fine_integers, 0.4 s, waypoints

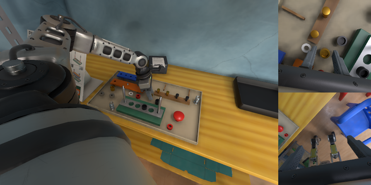R 393 -91 332, 0 0 -100, 0 -100 0, 110. L 421 406 36, 21 -21 -95, -70 -71 0, 40. Base. Head 53 45. Camera 89 65 514, 43 57 -70, 80 -60 0
39330,-9114,33173,-31416,11,4,11000,42051,40552,3555,27757,-11341,4244,3996,0,0,0,9269,7785

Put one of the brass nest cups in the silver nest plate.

39330,-9124,33174,-31414,12,6,11000,41950,40495,4059,27758,-11347,4236,1496,8,14,2,9266,7785
